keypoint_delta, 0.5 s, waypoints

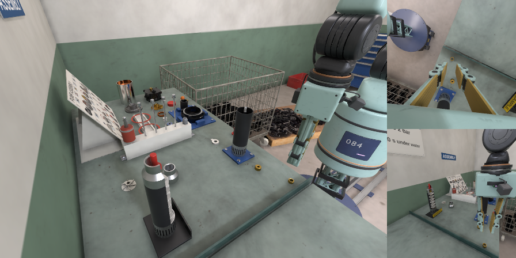R 325 391 439, -1 100 1, -67 0 -75, 30. Base. Camera 508, 0 55 83, 100 1 0

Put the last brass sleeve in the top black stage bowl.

R509565492506499494497499503 B500500500
